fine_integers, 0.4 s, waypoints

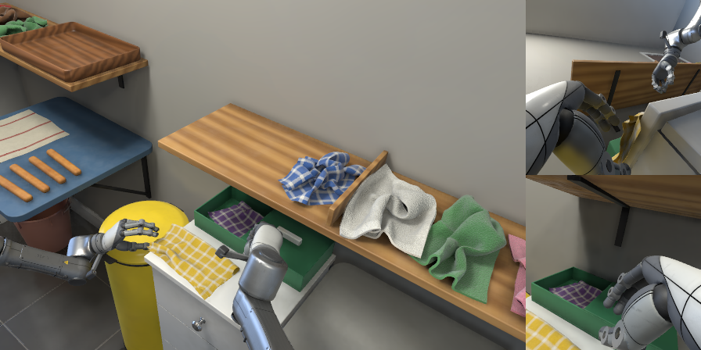R 689 -120 893, 15 50 -85, 91 26 31, 24, tips 15 30 134, 26 71 135, 7 71 135, -11 44 71. L 614 197 738, 75 -64 -17, -4 21 -98, 53, tips 13 -16 134, 25 -85 135, 7 -86 135, -11 -44 71. Base. Camera 162 -572 1637, 62 51 -60, 67 -74 7
68891,-12030,89311,-16421,-23475,-7686,2445,1520,3007,13403,2587,7065,13521,705,7080,13500,-1067,4365,7100,61372,19748,73752,-7192,18905,-14981,5323,1295,-1613,13374,2523,-8529,13515,663,-8583,13503,-1068,-4382,7092,0,0,0

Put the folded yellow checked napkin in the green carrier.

68903,-12042,89304,-16421,-23477,-7682,2434,1569,3009,13407,2589,7126,13503,708,7077,13503,-1069,4365,7109,63514,16978,73994,-6938,19442,-14170,5359,1323,-1586,13376,2521,-8548,13517,660,-8542,13500,-1066,-4348,7051,0,0,0
